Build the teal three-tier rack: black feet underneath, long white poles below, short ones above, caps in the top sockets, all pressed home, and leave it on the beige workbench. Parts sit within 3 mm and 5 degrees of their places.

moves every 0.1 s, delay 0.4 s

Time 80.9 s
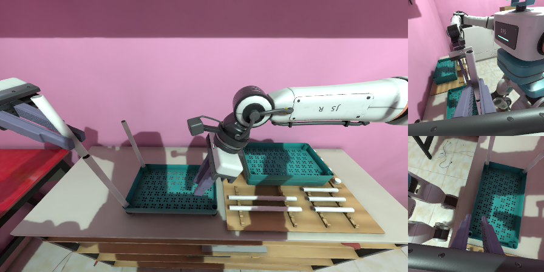C540 R498596299468595495492503600024e593523289 L436548298589542483482500402013e362541238 E500540

R543512500501502482500e496490498
R544512499501502482500e498494499
R544512499501501482500e497494500
R544512500501501482500
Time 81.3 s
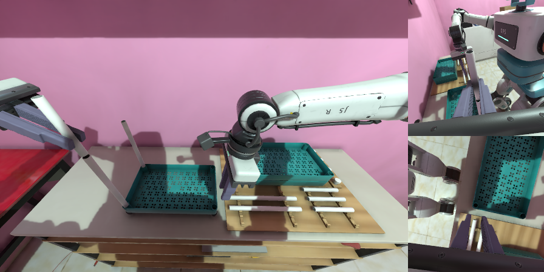C540 R518602299496600497496503600024e593519288 L436548298589542483482500402013e362541238 E500540

R543511500501502483500
R540514499501502484500
R535518499501501485500
R522522500501500490500
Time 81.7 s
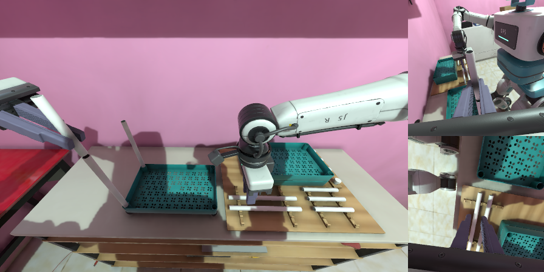C540 R538607299522597498499502600024e592517287 L436548298589542483482500402013e362541238 E500540

R508521500
R501513500
hold
hold
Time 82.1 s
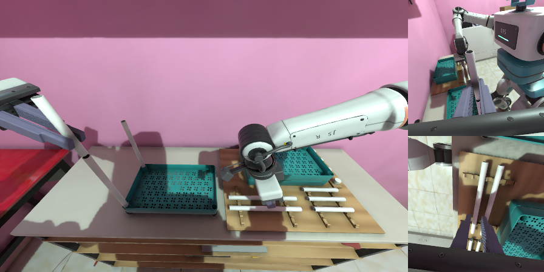C540 R552615299542591499501500600024e590520289 L436548298589542483482500402013e362541238 E500540

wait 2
R500507500 L500503501
R500514500e496505503 L500505501
R500517500 L500505501
R500517500500501500500 L500504500
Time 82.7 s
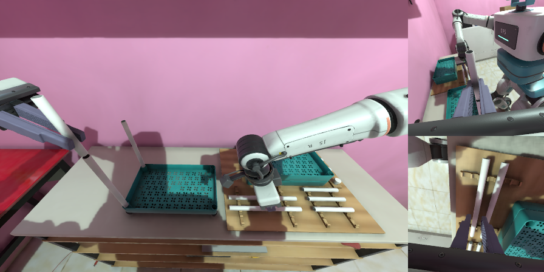C540 R553618299542591500501500600024e590522290 L436548298589542483482500402013e362541238 E500540

R500516499 L500504500
R500514500500500500476 L499505501500500501500
R500508500 L498508501
L499510501499500502500
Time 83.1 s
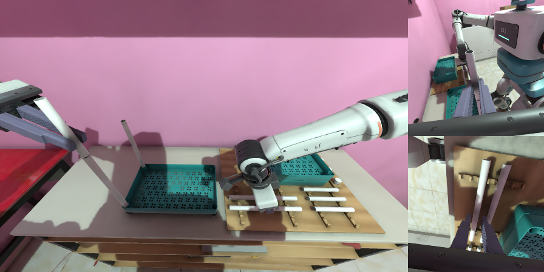C540 R553624299542591499501500600024e588525292 L436549298589542483482500402013e362541238 E500540

L499511501
L499512500499500502500
L499513500
L499512501499500503500
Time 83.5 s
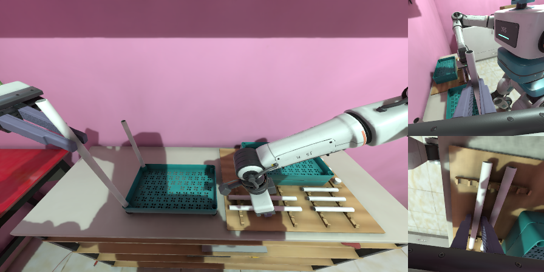C540 R553629299542591499501500600014e587527293 L436550298589542484482500402013e362541238 E500540

L499512501
L499514500
L498516500499500504500
L499515500
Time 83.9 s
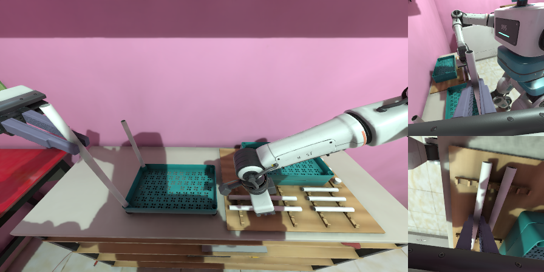C540 R553629299542591499501500600013e587527293 L436552298589542483482500402013e362542238 E500540

hold
hold
R499487500 L499511500499500503500
R497473501500500502500 L499508500499500502500
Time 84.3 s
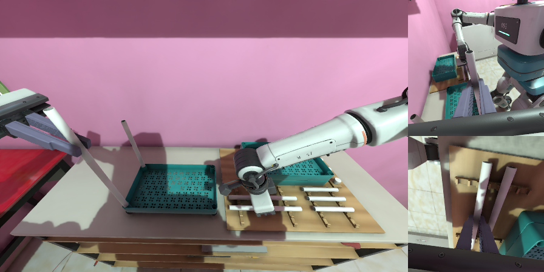C540 R552629299542591499501500600013e587527293 L436553299589542483482500402013e362542238 E500540

R489469504500500508500 L500504500499500501500
R482472506500500513500 L501499501500500501500
R478477508500500517500 L503489502
R476481508500500518500 L507480504500499500500
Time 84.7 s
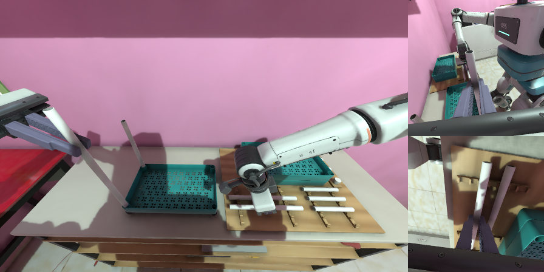C540 R552623299541591500501500600013e589524291 L436553298589542484482500402013e362542238 E500540

R475483508500500519500e521498486 L520483513500498500500
R475484509501500519500 L533491523500497499500
R476485511501500519500 L540496527500497499500
R478485511500500519500 L541498528500496499500e512497529
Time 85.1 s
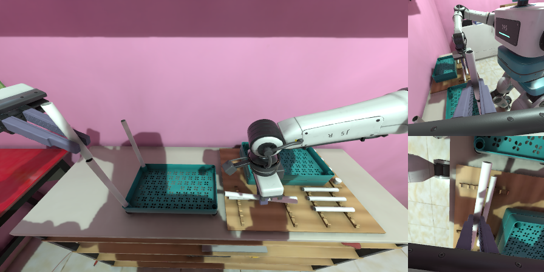C540 R543612302518598499501500600013e599520285 L438549299589543484482500402013e363541240 E500540

R479485513500500519500 L541498528500496500500e513494529
R479485515500500519500 L541498528501496500500e515496530
R480486517500500519500 L542498528501496500500
R482486519501500519500 L541497529500495499500
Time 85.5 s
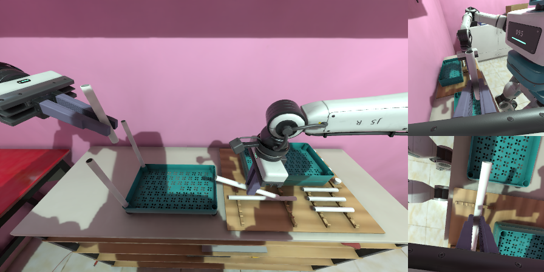C540 R532605306489599500501500600013e608522279 L454546310590542487486499401013e367541252 E500540

R483487521501500519500 L541497528500495499500
R483487522500500519500 L541498528500496500500
R483486522500501519500 L540499528500496500500
R483486522501501519500 L537498526500496499500
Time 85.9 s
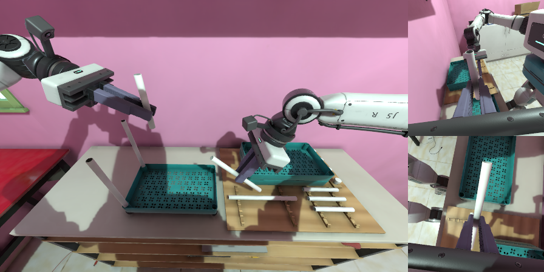C540 R524598314461592500501500600013e614528275 L472545322590542492491499400013e375539266 E500540

R484486521501500519500 L529498520501496499500e518493516
R484485521500500519500 L520499514
R484485522500500519500 L509500508
R485486522501500519500e495519505 L502500503
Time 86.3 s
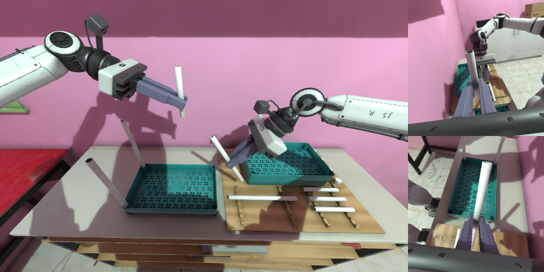C540 R516592323436577501501500600013e616536274 L490544334591542496497499400013e386537279 E500540

R486489519501500518500
R488495517501501515500
R492508511500501509500
R497518504500500504500
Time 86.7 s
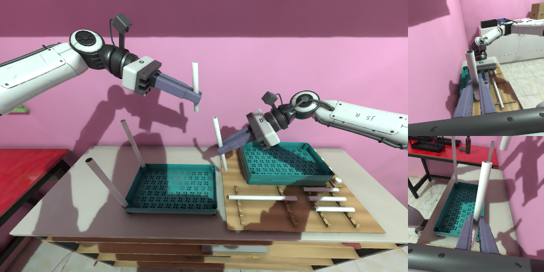C540 R509586333417556500500500600013e614545276 L495544338591542499499500400013e390536282 E500540

R499513501
hold
hold
hold
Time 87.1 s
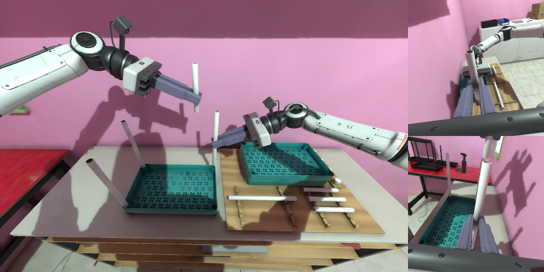C540 R506588338409542501501500600013e612554278 L495544338591542499499500400013e390536282 E500540

R500502499
R500504499
R499505499
R500505500
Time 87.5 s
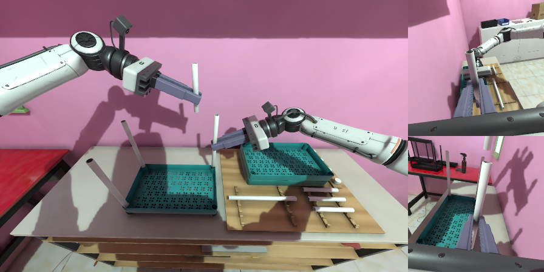C540 R505589338409542501501500600013e612554278 L495544338591542499499500400013e390536282 E500540

R500504500
R500503500
R500505500
R500507499500500499500
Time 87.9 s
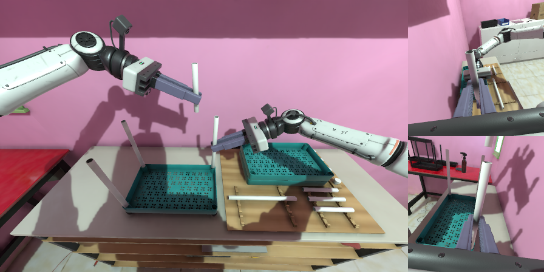C540 R505591338409542501501500600013e611555278 L495544338591542499499500400013e389536282 E500540

R501508499499500498500
R501510499
R501512498499500497500
R501514498
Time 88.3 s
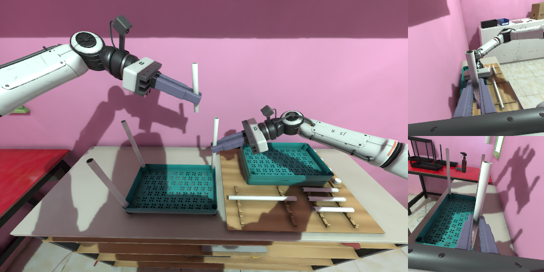C540 R505592338409542501501500600013e611556278 L495544338591542499499500400013e389536282 E500540

R502515498
hold
hold
hold
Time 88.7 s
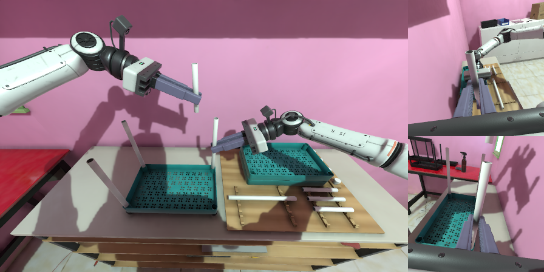C540 R505592338409542501501499600013e611556278 L495544338591542499499500400013e389536282 E500540

R501512499
R501509499499500498500
R501506499
R500503499500500499500
R500502499
R500501500500500500523
hold
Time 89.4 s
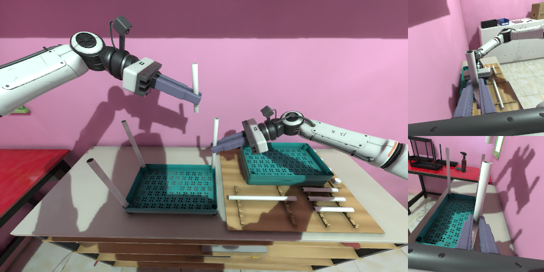C540 R505592338409542502501499600013e612556277 L495544338591542499499500400013e390536282 E500540

hold
hold
hold
hold
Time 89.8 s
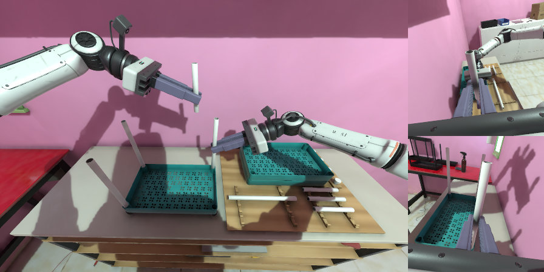C540 R505592338409542502501499600013e612556277 L495544338591542499499500400013e389536282 E500540

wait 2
R512494499 L511499499
R525490498500500498494 L523498498
R529495495500500492500 L533499497
R525503490500500486500 L534501498500499501500
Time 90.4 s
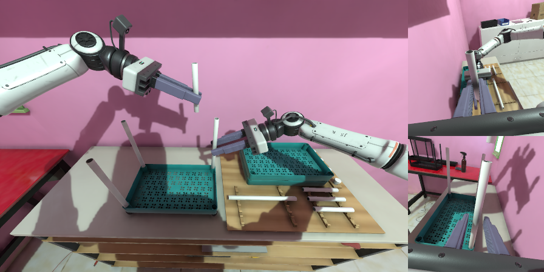C540 R505592338409542502501499600036e612556277 L495544338591542499499500400013e389536282 E500540

R520508488499500483500e508476494 L523508499
R517511488499500482500e503476499 L510514499
R515512489499500481500 L503511500
R514512488499499481500
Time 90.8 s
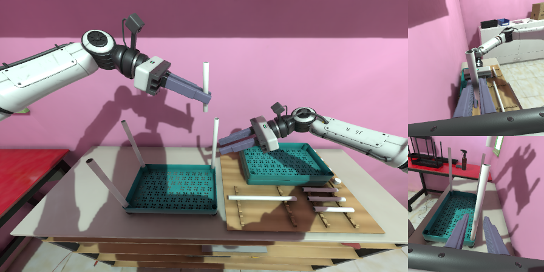C540 R515590336413549502502499600036e617550273 L506544337591542499499500400013e396534286 E500540

R515511488500499481500
R516512488500500481500
R516511488499500481500
R515510488499500481500
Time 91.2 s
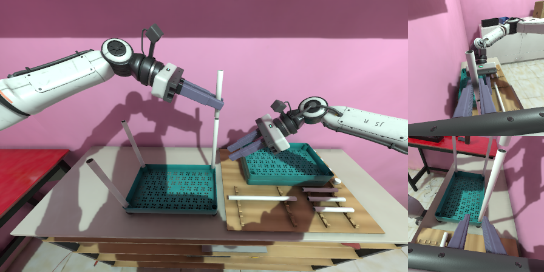C540 R523595331430571502502499600030e618541272 L511548337591542499499500400013e397536287 E500540

R515510488500500481500
R516510487500500481500
R516509487499500481500e487483509
R517509488499500481500
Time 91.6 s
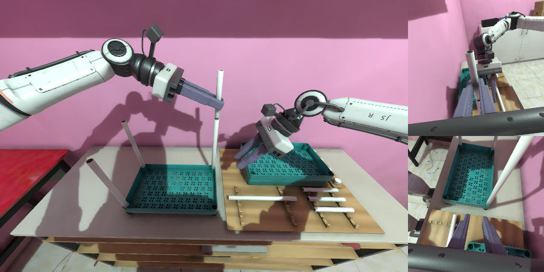C540 R530600325453588501501500600030e616534274 L511548337591543499499500400013e397536287 E500540

R517508488499500481500
R516508488499500482500 L500500500
R516508488499500482500
R516508488499500481500
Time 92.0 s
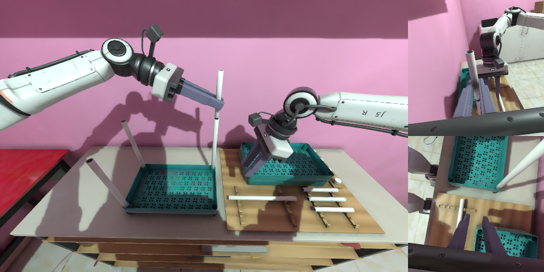C540 R537604320481598501501499600030e611527278 L511548337590543499499500400013e397536287 E500540

R516507488500499481500
R516507488499500481500
R516510488499500482500
R514513489499500484500e476498513
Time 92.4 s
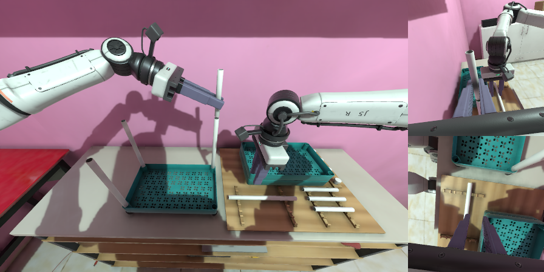C540 R544607315509600500501500600030e603523283 L511548337591543499499500400013e397536287 E500540

R509518493500500490500
R503521497500500496500
R501515499
hold
